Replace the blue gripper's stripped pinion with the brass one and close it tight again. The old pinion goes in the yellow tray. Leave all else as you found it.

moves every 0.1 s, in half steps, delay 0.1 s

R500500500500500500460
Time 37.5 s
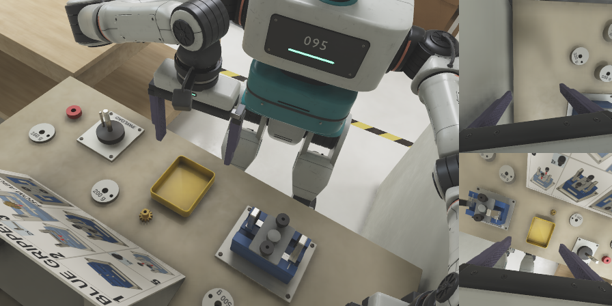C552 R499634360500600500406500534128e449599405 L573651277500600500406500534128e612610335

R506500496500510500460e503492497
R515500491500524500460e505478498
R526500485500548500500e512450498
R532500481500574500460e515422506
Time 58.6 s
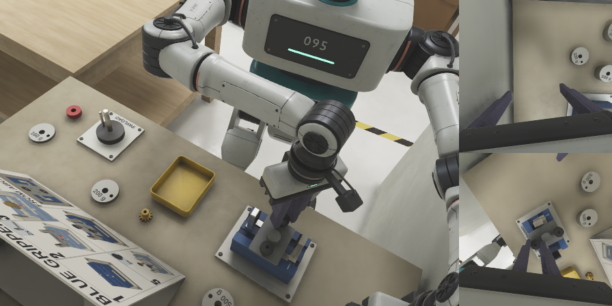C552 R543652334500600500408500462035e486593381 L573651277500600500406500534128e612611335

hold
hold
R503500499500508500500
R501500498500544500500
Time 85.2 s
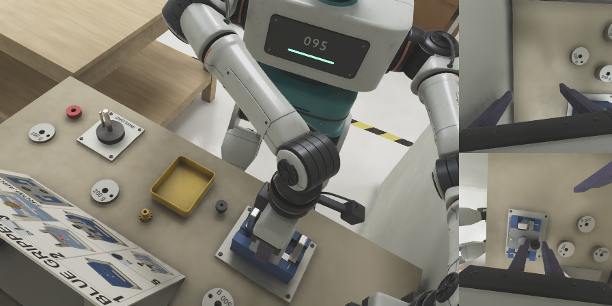C552 R535652319500600500449500414033e497577383 L573651277500600500406500534128e612611335

hold
hold
hold
hold
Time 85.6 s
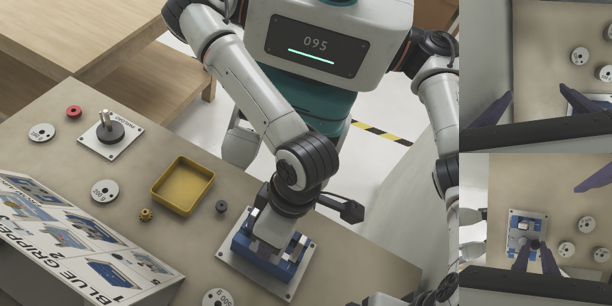C552 R535652319500600500449500414024e496577383 L573651277500600500406500534128e612611335

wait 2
R500500500500454500500
R500500500499406502500
R500500500499392502500
R500500500500392500500
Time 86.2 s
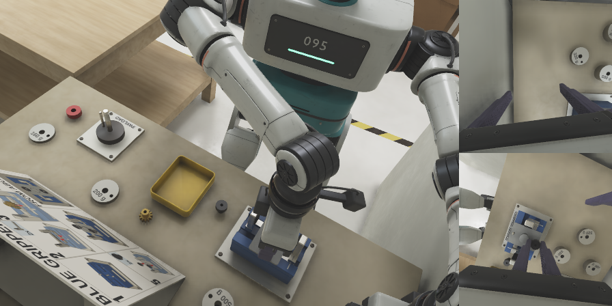C552 R535652319500600500491500400024e495579382 L573651277500600500406500534128e612611335

R500500500500390500500
R500500500500390500500
R500500500500390500500
R500500500500390500500e496506498
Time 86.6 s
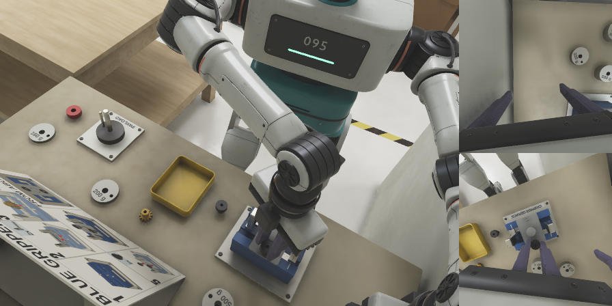C552 R535652319500600500568500426024e494582382 L573651277500600500406500534128e612611335

R500500500500390500500
R500500500500392500500
R500500500500392500500
R500500500500390500500
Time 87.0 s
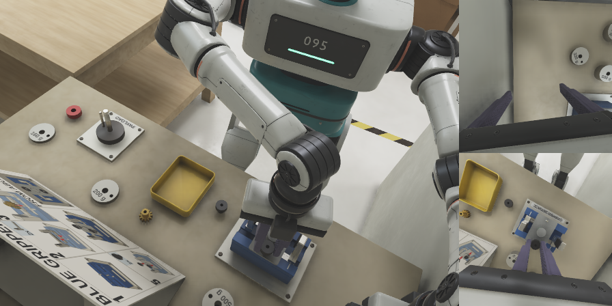C552 R535652319500600500600500500024e493584381 L573651277500600500406500534128e612611335

R500500500500390500500
R500500500500390500500
R498500499500390500500
R498500499500390500500
